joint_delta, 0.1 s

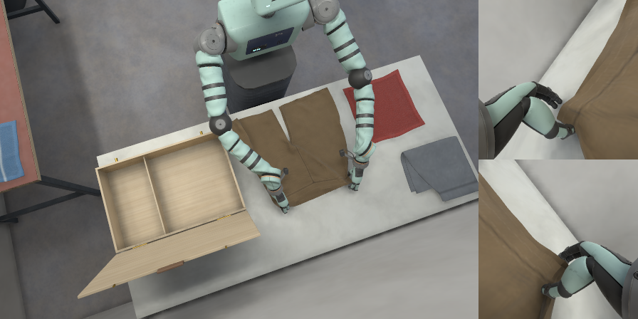R joints 75 28 -68 47 64 -47 50, 715 -129 824, 9 1 -100, 98 16 9, 44, tips 12 11 105, 18 68 105, 4 67 106. L joints 69 32 -54 43 75 -45 19, 722 200 825, 8 -2 -100, -96 27 -8, 43, tips 12 -12 104, 18 -68 105, 3 -68 105. Torso joints 235. Base. Camera 744 -350 2243, -19 7 -98, 32 95 1

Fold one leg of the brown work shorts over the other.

R502505502508502493504501t500500500i500500500m500500500 L501504500508500494507501t500500500i500500500m500500500 B500500500
